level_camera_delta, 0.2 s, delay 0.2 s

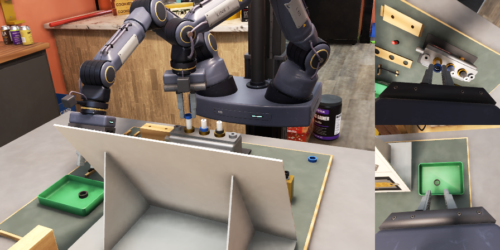R -285 453 827, -18 89 -42, -92 0 39, 32. L -29 401 975, 0 100 0, 99 0 -11, 21. Base. Camera 542, -3 41 91, 100 8 0

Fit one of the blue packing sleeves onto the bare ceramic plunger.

R538450589530492489500 L500506500500500500479 B500500500
